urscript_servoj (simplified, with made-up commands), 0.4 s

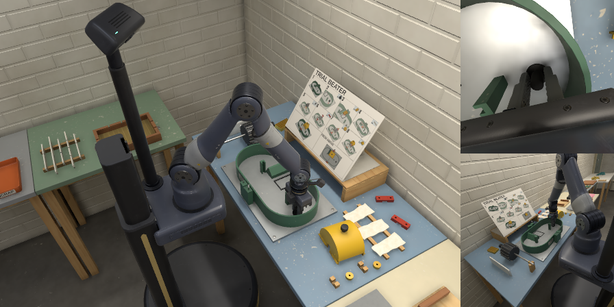R joints 32 44 99 1 36 -33, 408 -214 37, 1 1 -100, 1 -100 -1, 24. Torso joints 533. Base. Camera -162 -988 1212, 28 69 -67, 90 -43 -7
servoj([0.5571, 0.7745, 1.7353, 0.0134, 0.6297, -0.5755])
rq_move(200)
set_torso([0.533])
set_base([0.000, 0.000, 0.0000])

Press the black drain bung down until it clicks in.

servoj([0.5567, 0.7812, 1.7333, 0.0133, 0.6254, -0.5751])
rq_move(255)
set_base([0.000, 0.000, 0.0001])
